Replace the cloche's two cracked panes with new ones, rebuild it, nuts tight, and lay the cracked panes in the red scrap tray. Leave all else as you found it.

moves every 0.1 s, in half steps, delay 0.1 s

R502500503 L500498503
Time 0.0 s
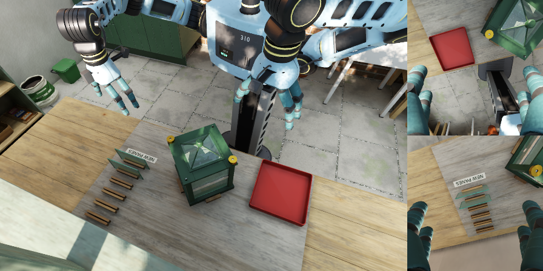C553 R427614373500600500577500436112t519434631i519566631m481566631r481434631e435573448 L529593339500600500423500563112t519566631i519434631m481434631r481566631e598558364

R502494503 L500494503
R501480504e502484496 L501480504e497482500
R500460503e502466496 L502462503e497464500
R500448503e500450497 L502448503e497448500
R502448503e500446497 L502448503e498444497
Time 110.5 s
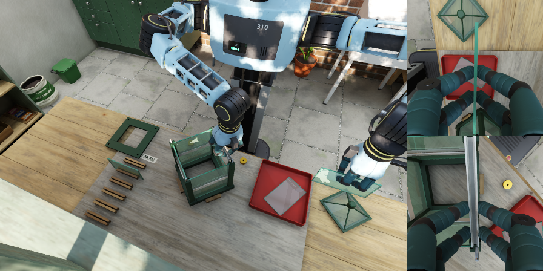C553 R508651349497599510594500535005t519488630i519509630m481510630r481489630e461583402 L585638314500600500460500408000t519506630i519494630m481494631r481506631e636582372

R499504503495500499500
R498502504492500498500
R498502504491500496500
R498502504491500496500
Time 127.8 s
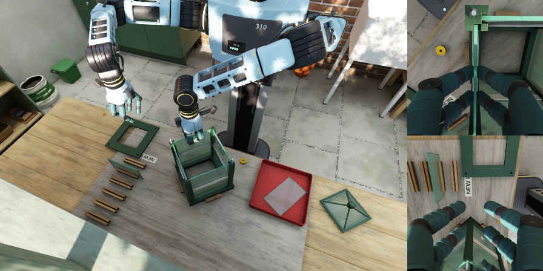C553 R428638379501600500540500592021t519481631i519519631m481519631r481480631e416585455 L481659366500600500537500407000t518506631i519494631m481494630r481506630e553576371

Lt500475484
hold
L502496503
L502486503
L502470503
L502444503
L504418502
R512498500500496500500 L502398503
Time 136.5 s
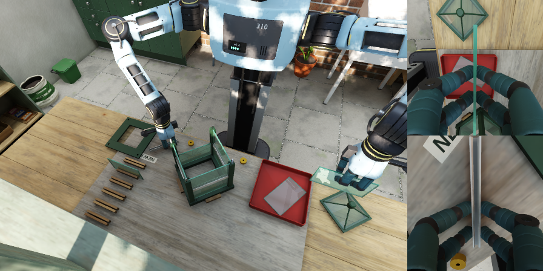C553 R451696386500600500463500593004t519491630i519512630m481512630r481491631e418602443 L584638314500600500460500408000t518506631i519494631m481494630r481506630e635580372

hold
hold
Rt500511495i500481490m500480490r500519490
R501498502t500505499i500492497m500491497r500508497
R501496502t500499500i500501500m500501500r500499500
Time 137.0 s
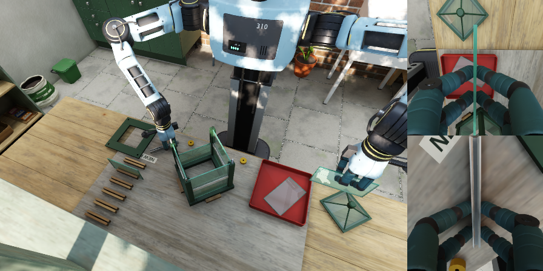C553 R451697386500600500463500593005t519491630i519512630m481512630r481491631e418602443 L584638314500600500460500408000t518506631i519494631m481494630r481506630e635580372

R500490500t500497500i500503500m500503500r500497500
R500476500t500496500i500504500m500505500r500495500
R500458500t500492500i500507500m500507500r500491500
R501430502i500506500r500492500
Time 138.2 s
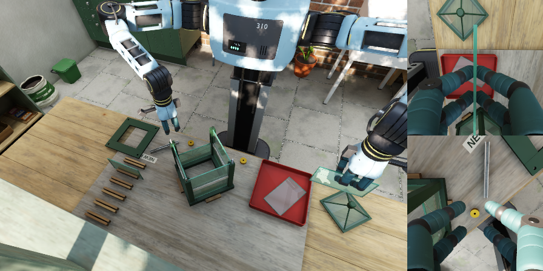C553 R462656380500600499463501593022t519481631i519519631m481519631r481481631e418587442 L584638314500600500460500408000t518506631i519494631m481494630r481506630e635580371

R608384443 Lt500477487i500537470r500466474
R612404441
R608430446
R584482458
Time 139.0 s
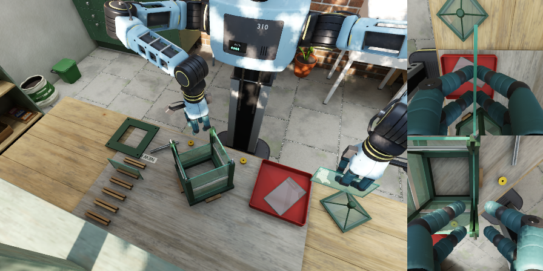C553 R486648367500600501463499593022t519481631i519519631m481519631r481481631e432582421 L584638314500600500460500408000t518506631i519494631m481494630r481506630e635580372

R500608504
R500608504
R500606504
R499596503
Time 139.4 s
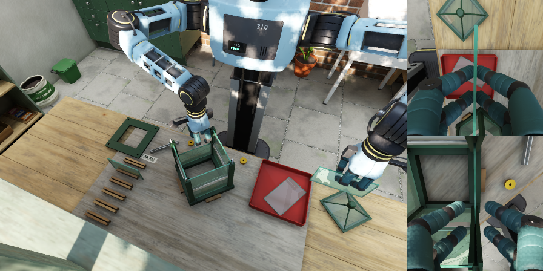C553 R486664367500600501463499593022t519481631i519519631m481519631r481481631e433588419 L584638314500600500460500408000t518506631i519494631m481494630r481506630e635580372

R498584504
R498564504
R498544504
R499524503498500501500
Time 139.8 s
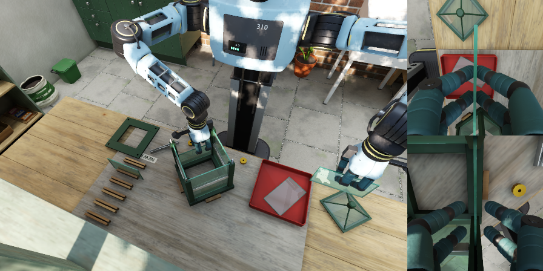C553 R486675367500600501463500593022t519481631i519519631m481519631r481481631e434593417 L584638314500600500460500408000t518506631i519494631m481494630r481506630e635580372

hold
R499504503
hold
hold
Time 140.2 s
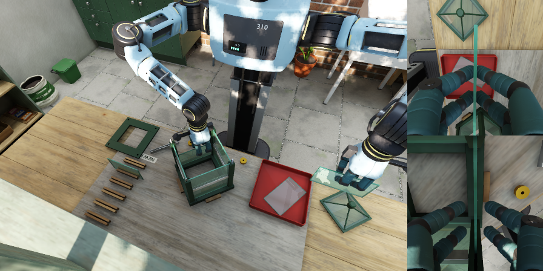C553 R486677367500600500463500593022t519481631i519519631m481519631r481481631e434594417 L584638314500600500460500408000t518506631i519494631m481494630r481506630e635580372

hold
Rt500504500i500496500m500496500r500505500
hold
Rm500496500r500505500
Rt500504500i500496500m500496500r500505500
Rt500504500i500496500m500496500r500505500
Rm500496500r500505500
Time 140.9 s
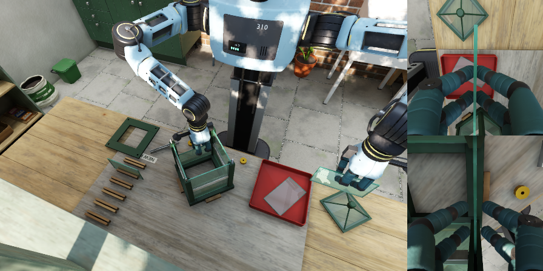C553 R486677367500600500463500593013t519486631i519515631m481514631r481487631e434594417 L584638314500600500460500408000t518506631i519494631m481494630r481506630e635580372

Rt500504500i500496500m500496500r500505500
Rt500504500i500496500m500496500r500505500
Rm500496500r500505500
Rt500504501i500496501m500496501r500504500
Rt500504500i500496500m500501500r500500499
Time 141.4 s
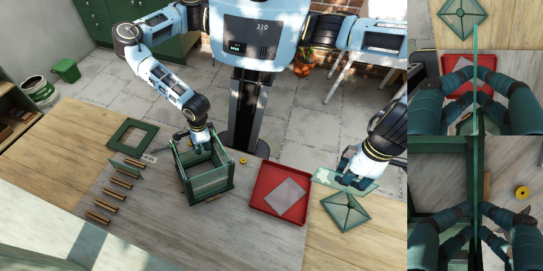C553 R486677367500600500463500593001t519492631i519509631m481509632r481492632e434594417 L584638314500600500460500408000t518506631i519494631m481494630r481506630e635580372

Rt500503500i500499500m500499500r500502499
Rt500508495i500486493m500485492r500517492
Rt500517489i500473483m500471482r500530481
Rt500523484i500465473m500464473r500537472
Rt500522486i500466475m500465474r500536473
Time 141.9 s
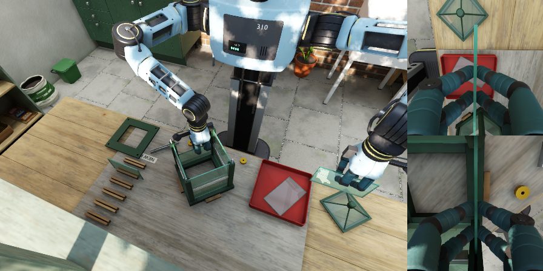C553 R486677367500600500463500593000t519495629i519507630m481507630r481495631e434594417 L584638314500600500460500408000t518506631i519494631m481494630r481506630e635580372

Rt500521487
R499496503
R499486503
R499470503
R499448503
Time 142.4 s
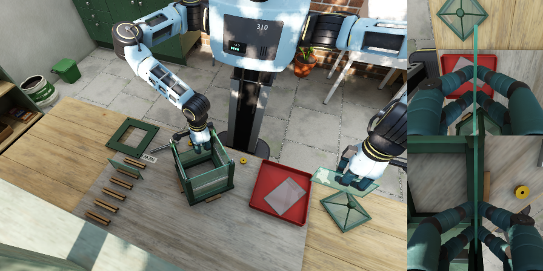C553 R486676367500600500463500593000t519495629i519507630m481507630r481495631e434593417 L584638314500600500460500408000t518506631i519494631m481494630r481506630e635580372

R499424503
R499404503
R499392503e494448517
R500388504
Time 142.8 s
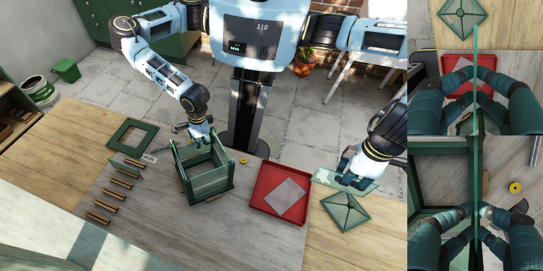C553 R486663367500600500463500593000t519495629i519507630m481507630r481495631e433588419 L584638314500600500460500408000t518506631i519494631m481494630r481506630e635580372

R498386504
R499386503
R499386503
R499386503
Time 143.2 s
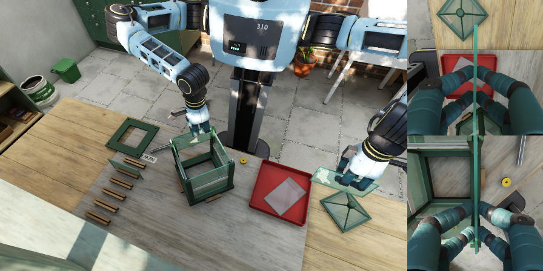C553 R486646367500600500463500593000t519495629i519507630m481507630r481495631e432580422 L584638314500600500460500408000t518506631i519494631m481494630r481506630e635580372

R499386503
R504388502
R512390497500498500500
R533400490500496500500
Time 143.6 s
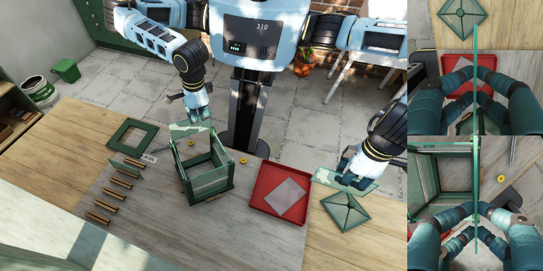C553 R487629367500600500463500593000t519495629i519507630m481507630r481495631e434574423 L584638314500600500460500408000t518506631i519494631m481494630r481506630e635580372

R563416477500492500500e558460461
R596440462500488500500e583466440
R625464448500486500500e608476423
R646484440500484500500e627490416
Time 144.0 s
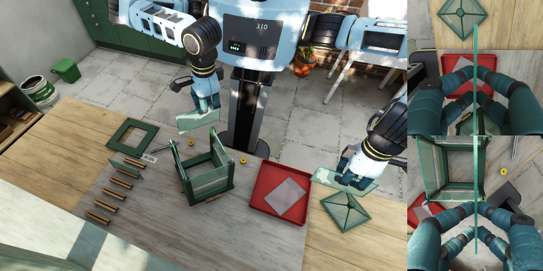C553 R498618362500600500458500591000t519495629i519507630m481507630r481495631e444569416 L584638314500600500460500408000t518506631i519494631m481494630r481506630e635580372

R657496436499482498500e641500420
R660510436494482497500
R656528438486482492500
R647552442473484486500
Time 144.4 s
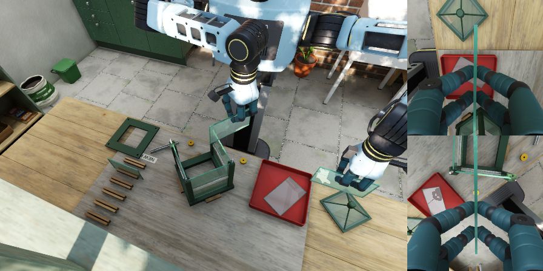C553 R522619352501600499450501587000t519495629i519507630m481507630r481495631e465569405 L584638314500600500460500408000t518506631i519494631m481494630r481506630e635580372

R634582447462486478500
R614608454451488471500
R598630461443488466500
R586644468437490460500 Lt501478487i500537469
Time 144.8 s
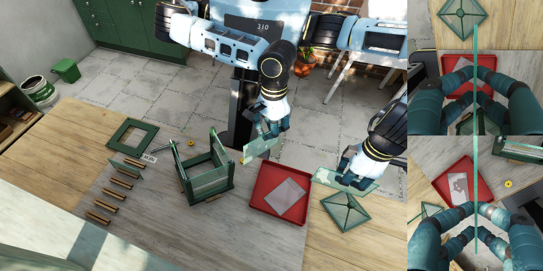C553 R542633344513597479446524580000t519495629i519507630m481507630r481495631e472576401 L584638314500600500460500408000t518506631i519494631m481494630r481506630e635580372

R580650474435490457500
R576650479438488453500
R573646485441488456500
R563634493451486459500
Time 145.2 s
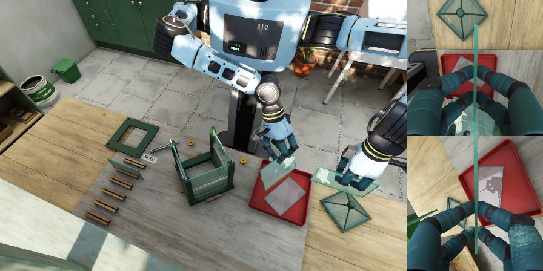C553 R554655337533580451452560565000t519495629i519507630m481507630r481495631e471586398 L584638314500600500460500408000t519506631i519494631m481494630r481506630e635580372

R551616500462488467500
R535596505472492477500t500520488i500466474
R522580506482496485500
R511572507488498491500
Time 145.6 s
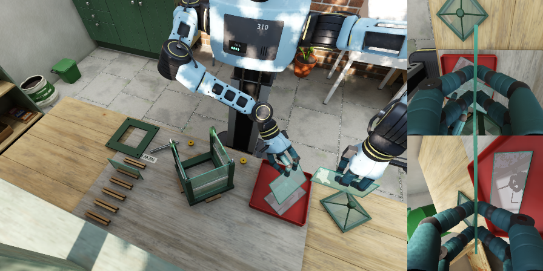C553 R561671336547565440459576551000t519495629i519507630m481507630r481495631e471603398 L584638314500600500460500408000t519506631i519494631m481494630r481506630e635580372

R506568506
R501564506
R500562504e514546508
R498554504
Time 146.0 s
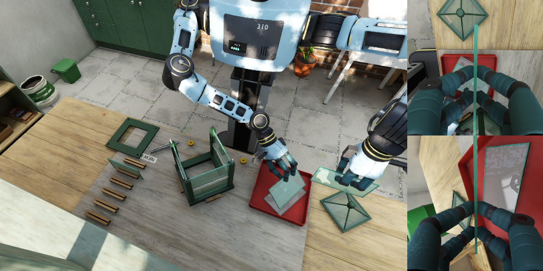C553 R562681337548563439461578549000t519495629i519507630m481507630r481495631e472614399 L584638314500600500460500408000t519506631i519494631m481494630r481506630e635580372

R498544504
R498530504
hold
hold
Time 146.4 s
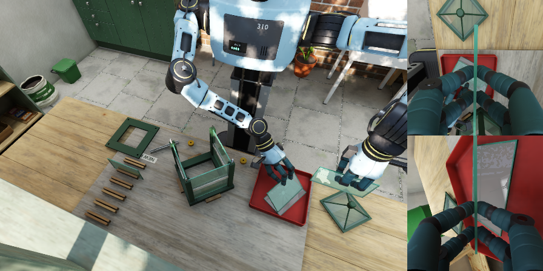C553 R562687337548563439461578549000t519495629i519507630m481507630r481495631e473618400 L584638314500600500460500408000t519506631i519494631m481494630r481506630e635580372

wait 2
Rt500515492i500473482m500472482r500528482
Rt500505497i500490495m500490495r500510495
Rt500499500i500501500m500501500r500499500
Rt500497500i500503500m500503500r500497500
Rt500495500i500505500m500505500r500495500
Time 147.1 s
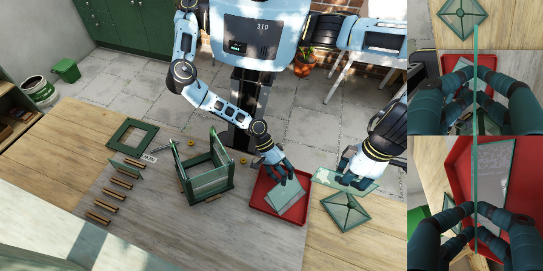C553 R562687337548563439461578549000t519493630i519509631m481509631r481493631e473618400 L584638314500600500460500408000t519506631i519494631m481494630r481506630e635580372

Rt500488501i500511500m500511500r500487500
Rt500490501i500511500
Ri500507500m500507500r500492500
hold
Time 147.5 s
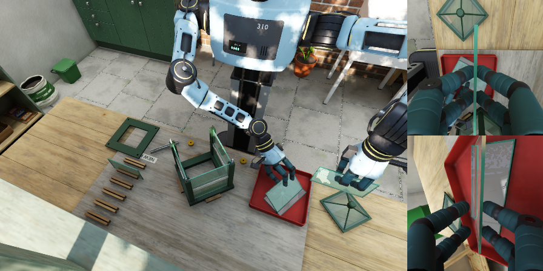C553 R562687337548563439461578549020t519483631i519519631m481518631r481482631e473618400 L584638314500600500460500408000t519506631i519494631m481494630r481506630e635580372

hold
Rt500499500 Lt500478488r500466473
hold
R498498504
R494492510
R489484516
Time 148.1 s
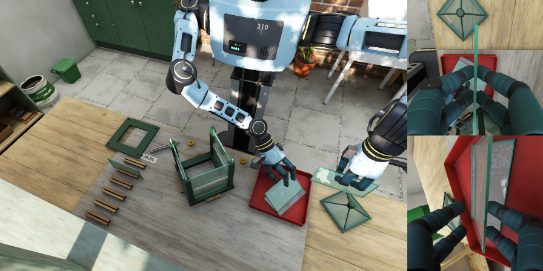C553 R562687337548563439461578549024t519481631i519521631m481520631r481481631e473618400 L584638314500600500460500408000t519506631i519494631m481494630r481506630e635580372

R484478521
R483474522
R484468521
R487456517m500499500
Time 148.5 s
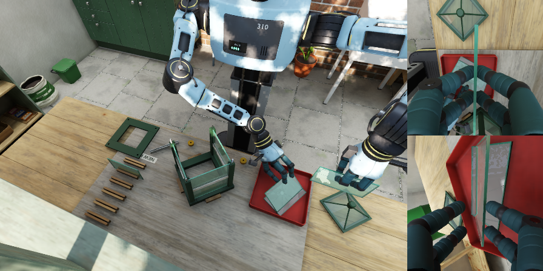C553 R560684339548562439461578549024t519481631i519520631m481520631r481481631e469616400 L584638314500600500460500408000t519506631i519494631m481494630r481506630e635580372

R492432514i500499500e480448493
R493408509e481424491
R496376505e485402490
R491354505503500501500e482384497 Le496498498
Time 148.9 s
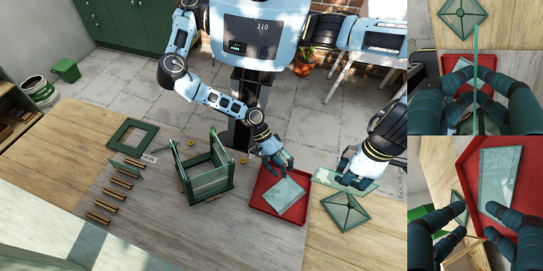C553 R558674341548562439461578549023t519481631i519520631m481519631r481481631e465607399 L584638314500600500460500408000t519506631i519494631m481494630r481506630e635580372

R473342505504506502500e470372508
R448346510507512505500e459370522
R409374514515520510500e447378536
R376406517519526512500e435398547
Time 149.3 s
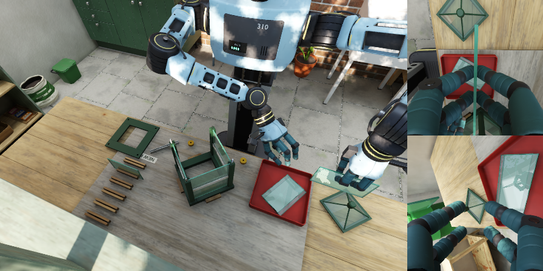C553 R554651341545564438462576552023t519481631i519520631m481519631r481481631e460588401 L584638314500600500460500408000t519506631i519494631m481494630r481506630e635580372

R351440518524532514500e428418556
R336466520527536514500e424440561
R329482521529538513500e425456562
R327488521530540512500e428468563
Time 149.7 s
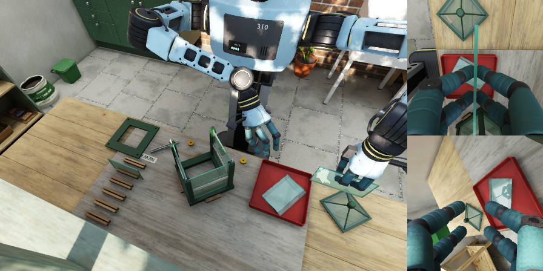C553 R531642343531574440466567566023t519481631i519520631m481519631r481481631e448577410 L584638314500600500460500408000t519506631i519494631m481494630r481506630e635580372

R327492521532540511500e431478564
R325494522534540510500e437488563
R324494520533540509500e440494563
R324494520534540506500e446498562
